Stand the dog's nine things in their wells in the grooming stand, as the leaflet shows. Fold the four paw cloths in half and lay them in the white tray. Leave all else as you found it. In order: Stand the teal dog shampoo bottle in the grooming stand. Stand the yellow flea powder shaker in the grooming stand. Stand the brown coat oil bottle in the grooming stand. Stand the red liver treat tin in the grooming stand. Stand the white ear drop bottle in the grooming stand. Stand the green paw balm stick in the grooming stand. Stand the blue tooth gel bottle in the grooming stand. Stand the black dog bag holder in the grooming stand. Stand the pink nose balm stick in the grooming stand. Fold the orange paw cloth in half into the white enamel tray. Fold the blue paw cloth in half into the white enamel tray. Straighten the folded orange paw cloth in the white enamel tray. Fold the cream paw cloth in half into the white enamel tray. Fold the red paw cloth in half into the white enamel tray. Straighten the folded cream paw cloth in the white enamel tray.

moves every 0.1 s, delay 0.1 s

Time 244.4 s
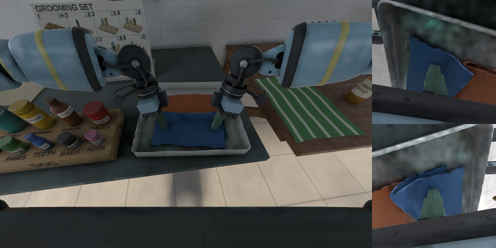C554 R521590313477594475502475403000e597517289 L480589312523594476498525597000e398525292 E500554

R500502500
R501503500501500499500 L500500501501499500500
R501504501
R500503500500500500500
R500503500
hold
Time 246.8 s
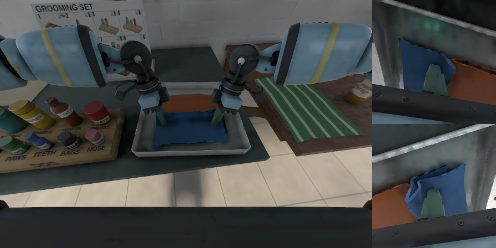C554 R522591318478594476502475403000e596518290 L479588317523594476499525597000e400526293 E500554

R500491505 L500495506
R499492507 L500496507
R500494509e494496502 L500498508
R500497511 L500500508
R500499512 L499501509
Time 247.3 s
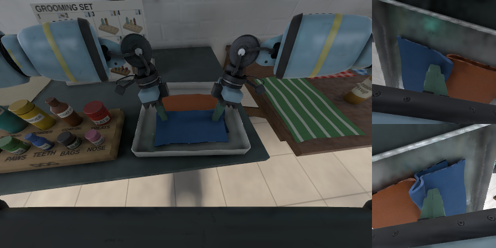C554 R522587322478594475502475403000e594517291 L480586321523594476499525597000e401525294 E500554

R500501512 L499501509
R500501512 L500501509
R500501512 L500502508
R500502511 L500502508
R499503511 L500502509
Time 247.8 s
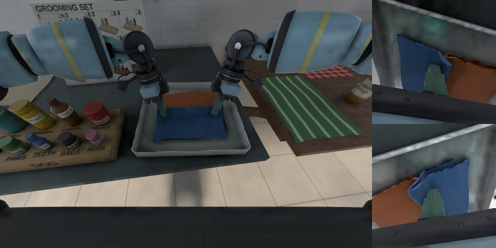C554 R522587328478594475502474403000e591519293 L479587325523594476499525597000e404527295 E500554

R500503511 L499503509
R500503511 L499504507
R500504509 L500503506
R500504506 L500503504
R500503504 L500503503
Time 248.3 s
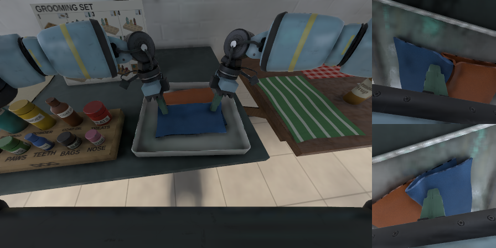C554 R522589333478594475502474403000e588522294 L479589329523594476499525597000e405528296 E500554

hold
R500501501
hold
hold
R500495500501500499500 L500499500
R502491499502500498500 L500496499
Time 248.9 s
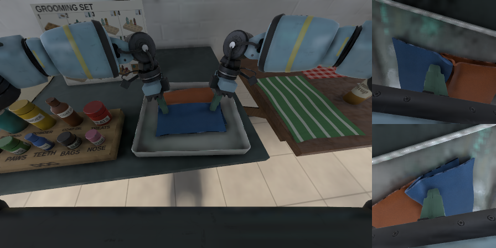C554 R522589334478594475502475403000e587521294 L479589330523594476499525597000e406528296 E500554

R506489495503500497500 L500493498500499500500
R511490490504499495500 L500492497501499500500
R515493487505498493500e510482491 L500494494502500501500
R517497486504499493500e510483491 L500498492503501502500e495491498
R517499486504499493500 L500501492504501503500
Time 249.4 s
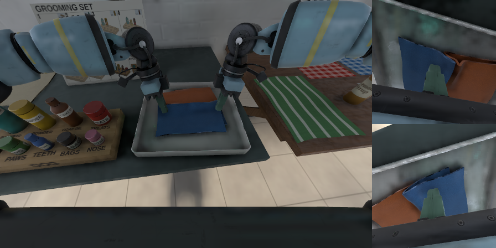C554 R528585329488598482501482402000e592513290 L479586327522595478498523597000e404525295 E500554

R516501485504498492500 L501502494505500503500
R513507487503499493500 L500505495504500503500
R508511490503499495500 L500506497503501503500
R505512494502499497500 L500506499502501503500
R504508496501500498500 L500504499
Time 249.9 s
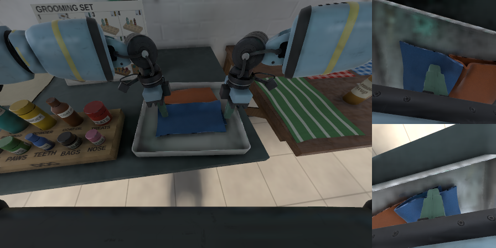C554 R534589323499599488502489401000e595511288 L479589325516598485498516599000e404523294 E500554

R502505498 L500502500501500501500
L500501500
hold
hold
R499502500 L500502500
R499505500499499499500 L500505500
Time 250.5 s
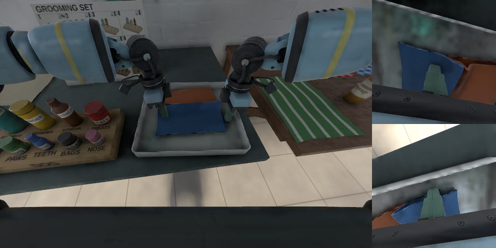C554 R535591322500599489502489401000e595511288 L479590325515598486498515599000e404524295 E500554

R499506500 L500506500
R499505500 L501505500
R500503500 L501503499
R500502500 L500503499
R500502500
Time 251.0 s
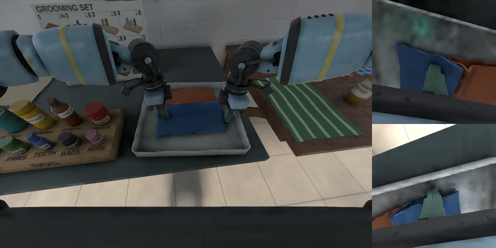C554 R534593323501599488502488401000e594512289 L479592325515598486498515599000e404524295 E500554

L500503500
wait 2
R500502497 L500503498
R500502494500501500500 L500503496499501500500
R501502490 L500502492
R501502488500502500500 L500503490499502500500
R500501487 L500503490
